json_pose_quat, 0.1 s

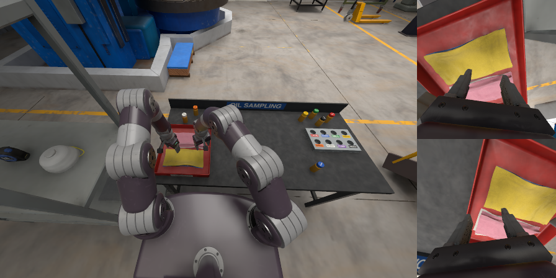R 481 65 128, 9 1 -100, -49 87 -4, 65. L 455 245 127, 9 0 -100, 47 88 4, 65. Base. Camera 15 5 875, 57 3 -82, 5 -100 0
{"right": {"position": [0.481, 0.065, 0.128], "rotation": [0.044, -0.251, 0.967, -0.007], "gripper": 0.065}, "left": {"position": [0.455, 0.245, 0.127], "rotation": [0.042, 0.241, 0.969, 0.012], "gripper": 0.065}, "base": [0.000, 0.000, 0.000]}

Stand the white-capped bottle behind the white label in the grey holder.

{"right": {"position": [0.497, 0.060, 0.130], "rotation": [0.030, -0.175, 0.984, -0.004], "gripper": 0.064}, "left": {"position": [0.467, 0.240, 0.129], "rotation": [0.030, 0.164, 0.986, 0.003], "gripper": 0.064}}
